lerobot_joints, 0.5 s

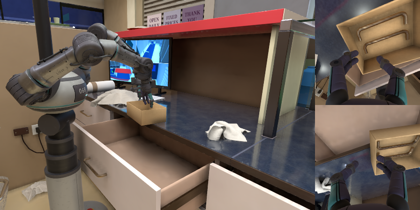R joints 128 -5 46 70 -30 -56 -76, 394 43 905, 12 23 -97, -54 83 13, 32, tips 0 -22 96, 8 21 97, -8 21 97. L joints 156 -9 -14 111 23 -45 74, 325 211 901, 8 -2 -100, 16 -99 3, 31, tips 0 22 96, 8 -21 97, -8 -21 97. Torso joints 213. Camera 499 -792 1113, -8 97 -25, 100 9 2
{"right_j1.pos": 127.6, "right_j2.pos": -4.5, "right_j3.pos": 46.3, "right_j4.pos": 69.5, "right_j5.pos": -30.4, "right_j6.pos": -56.2, "right_j7.pos": -76.3, "right_grip.pos": 38, "right_thumb_x.pos": 0.0, "right_thumb_y.pos": -21.8, "right_thumb_z.pos": 96.2, "right_index_x.pos": 7.6, "right_index_y.pos": 21.3, "right_index_z.pos": 96.6, "right_middle_x.pos": -7.6, "right_middle_y.pos": 21.1, "right_middle_z.pos": 96.7, "left_j1.pos": 155.7, "left_j2.pos": -9.3, "left_j3.pos": -14.4, "left_j4.pos": 111.1, "left_j5.pos": 22.6, "left_j6.pos": -45.0, "left_j7.pos": 74.2, "left_grip.pos": 38, "left_thumb_x.pos": 0.0, "left_thumb_y.pos": 21.8, "left_thumb_z.pos": 95.9, "left_index_x.pos": 7.6, "left_index_y.pos": -20.9, "left_index_z.pos": 96.7, "left_middle_x.pos": -7.6, "left_middle_y.pos": -21.0, "left_middle_z.pos": 96.7, "t1.pos": 212.5}

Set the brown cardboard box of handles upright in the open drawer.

{"right_j1.pos": 122.7, "right_j2.pos": -11.7, "right_j3.pos": 47.0, "right_j4.pos": 57.6, "right_j5.pos": -29.5, "right_j6.pos": -60.2, "right_j7.pos": -77.0, "right_grip.pos": 38, "right_thumb_x.pos": 0.0, "right_thumb_y.pos": -21.7, "right_thumb_z.pos": 96.4, "right_index_x.pos": 7.6, "right_index_y.pos": 20.8, "right_index_z.pos": 96.8, "right_middle_x.pos": -7.6, "right_middle_y.pos": 20.7, "right_middle_z.pos": 96.6, "left_j1.pos": 154.1, "left_j2.pos": -9.0, "left_j3.pos": -22.7, "left_j4.pos": 111.8, "left_j5.pos": 27.6, "left_j6.pos": -44.4, "left_j7.pos": 84.6, "left_grip.pos": 39, "left_thumb_x.pos": 0.0, "left_thumb_y.pos": 22.5, "left_thumb_z.pos": 95.9, "left_index_x.pos": 7.6, "left_index_y.pos": -21.1, "left_index_z.pos": 96.7, "left_middle_x.pos": -7.6, "left_middle_y.pos": -20.7, "left_middle_z.pos": 97.0, "t1.pos": 212.5}
